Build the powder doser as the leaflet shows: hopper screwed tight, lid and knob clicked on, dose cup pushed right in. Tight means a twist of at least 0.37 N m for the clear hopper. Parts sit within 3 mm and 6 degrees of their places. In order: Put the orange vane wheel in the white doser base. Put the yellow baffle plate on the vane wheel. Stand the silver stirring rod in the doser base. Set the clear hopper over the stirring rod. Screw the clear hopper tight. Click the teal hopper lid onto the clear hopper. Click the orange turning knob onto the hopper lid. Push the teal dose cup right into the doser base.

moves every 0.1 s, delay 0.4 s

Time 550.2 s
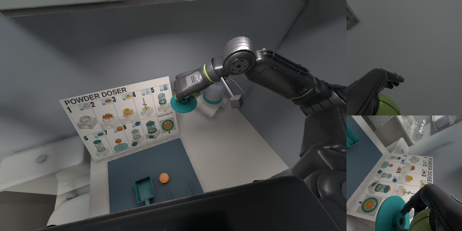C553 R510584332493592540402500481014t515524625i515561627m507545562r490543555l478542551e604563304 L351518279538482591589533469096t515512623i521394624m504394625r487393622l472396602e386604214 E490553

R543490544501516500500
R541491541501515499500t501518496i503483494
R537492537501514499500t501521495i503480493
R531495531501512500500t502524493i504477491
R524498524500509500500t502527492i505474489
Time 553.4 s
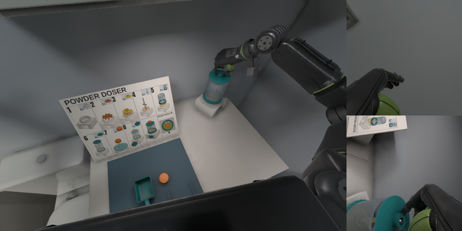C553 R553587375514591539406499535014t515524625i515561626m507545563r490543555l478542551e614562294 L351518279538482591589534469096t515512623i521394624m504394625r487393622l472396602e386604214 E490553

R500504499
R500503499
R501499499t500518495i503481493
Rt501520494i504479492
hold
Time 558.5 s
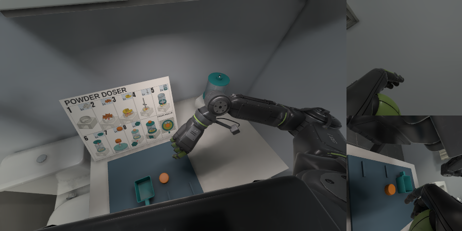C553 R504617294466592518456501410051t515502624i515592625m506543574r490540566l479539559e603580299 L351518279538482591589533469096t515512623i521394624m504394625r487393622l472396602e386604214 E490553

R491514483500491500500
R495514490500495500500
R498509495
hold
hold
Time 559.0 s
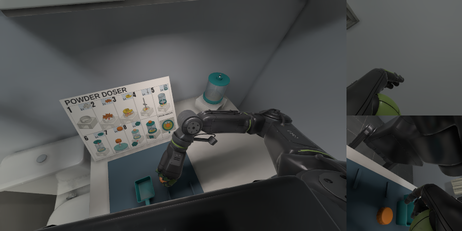C553 R492626275463593505489501401051t515502624i515592625m506543574r490540566l479539559e584591306 L351518279538482591589533469096t515512623i521394624m504394625r487393622l472396602e386604214 E490553

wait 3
R502499501
hold
R501499500
hold
hold
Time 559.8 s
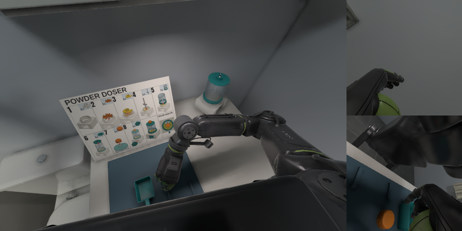C553 R491629273463593504491500400051t515502624i515592625m506543574r490540566l479539559e581593306 L351518279538482591589533469096t515512623i521394624m504394625r487393622l472396602e386604214 E490553

R501507498t500506500i500495500
R500515497
R500519497t500506500i500495500
R500518497t500505500i500495500
R500515498t500505500i500495500
R500512499t500505500i500495500
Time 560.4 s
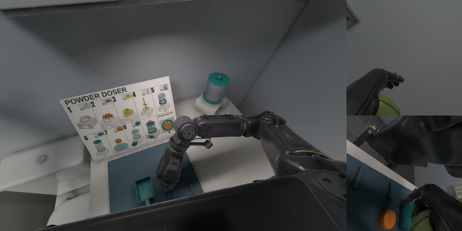C553 R491631273463593504491500400046t515505624i515589625m506543574r490540566l479539559e581594306 L351518279538482591589533469096t515512623i521394624m504394625r487393622l472396602e386604214 E490553

R500510500t500504500i500495500
R500507500t500504500i500495500
R501504500i500495500
Rt501504500i500495500
Ri500495500
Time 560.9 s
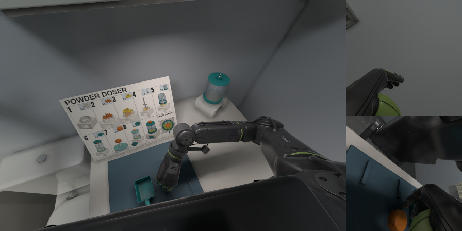C553 R491640273463593504491500400035t515513624i515581625m506543574r490540566l479539559e581598303 L351518279538482591589533469096t515512623i521394624m504394625r487393622l472396602e386604214 E490553

R501499499t500504500i500495500
Rt500504500i500495500
Rt500504500i500495500
Rt500499500i500499500
Rt500512498i501488497m500500499r500500499l500500499
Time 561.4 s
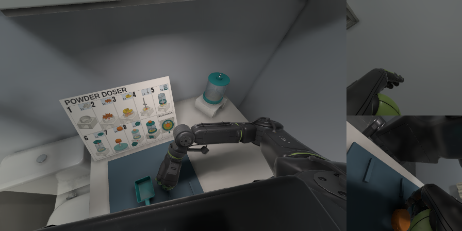C553 R490642273463593504491500400026t515518624i515574625m506543574r490540566l479539559e581598302 L351518279538482591589533469096t515512623i521394624m504394625r487393622l472396602e386604214 E490553

Rt502525494i503475492m500500497r500500497l501500497
Rt503535489i505467487
Rm500500497r500500497l501501497
Rt504535488i506467487m500500497r500500497l501501498
Rt503535488m500500497r500500497l500500498
Rm500500497r500500497l500500498
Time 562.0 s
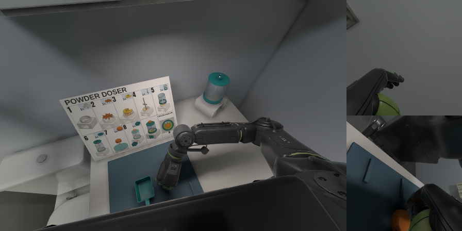C553 R490642273463593504491500400020t515521624i515569625m506543572r490540565l479539558e581598302 L351518279538482591589533469096t515512623i521394624m504394625r487393622l472396602e386604214 E490553

R501497500
R501487500m500500497r500501497l500501498
R501475500
R501464501
R504456505500502500500m500501498r499501498l500501498
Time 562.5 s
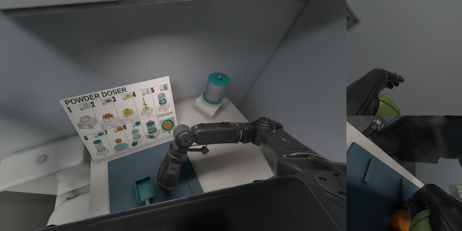C553 R490642273463593504491500400019t515522624i514569625m506543568r490540560l479540554e581598302 L351518279538482591589533469096t515512623i521394624m504394625r487393622l472396602e386604214 E490553

R512454518500509500500
R520458531500517500500
R527466540500522500500i506466486m500501499r500502499
R531473546500525500500
R532478549500526500500
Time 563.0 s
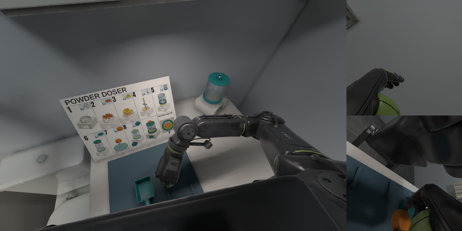C553 R491627274463593504490501401019t515522624i514569625m506544564r490541557l479541552e581593306 L351518279538482591589533469096t515512623i521394624m504394625r487393622l472396602e386604214 E490553

R532480549500527500500
R531480549501526500500e531475480
R531480550501526499500e526476482
R531480550501527499500
R531480549501527500500
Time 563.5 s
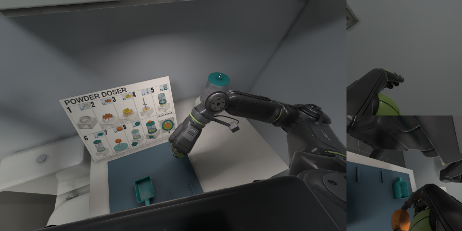C553 R505610296467593518452500412020t514522624i517569625m506545563r490543556l478542551e601579301 L351518279539482591589534469096t515512623i521394624m504394625r487393622l472396602e386604214 E490553

R531480549501526500500
R531480549501526500500
R531480549501526500500
R531480550501527499500t505535487
R531479550501526499500
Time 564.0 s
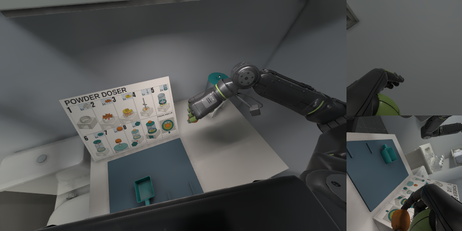C553 R521600324481593532416501446020t514522624i517569625m506545563r490543556l478542551e615568292 L351518279538482591589534469096t515512623i521394624m504394625r487393622l472396602e386604214 E490553

R530480549501525500500
R528482546501524500500
R525484542501523499500e493492511
R521487534501519499500
R516491527501514499500t506534488i504466486
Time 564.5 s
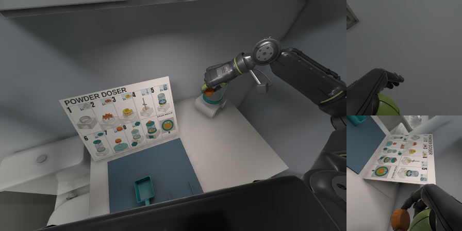C553 R538589351498593538400501492020t514522624i517569625m506545563r490543556l478541551e616563290 L351518279538482591589534469096t515512623i521394624m504394625r487393622l472396602e386604214 E490553

R511499519501510499500
R507505511501506500500
R504505504
hold
Rt501535488i506467487
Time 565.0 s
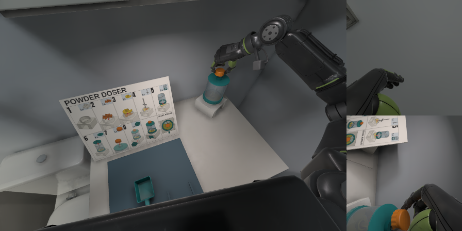C553 R551581372513593536405502530020t515522624i516569625m506545563r490543556l478542551e613560295 L351518279538483591589534469096t515512623i521394624m504394625r487393622l472396602e386604214 E490553

hold
hold
hold
R500499498
Rt500534487
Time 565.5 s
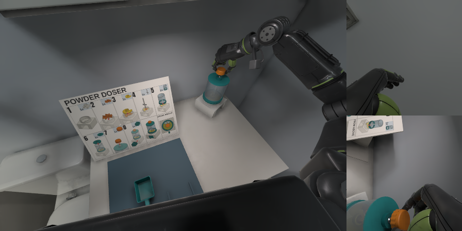C553 R553583376514592536406501535020t518522624i515569625m506545563r490543556l478542551e612561296 L351518279538482591589534469096t515512623i521394624m504394625r487393622l472396602e386604214 E490553

hold
hold
R501500498500501499500
R502502497499501499500
R502504497499500499500
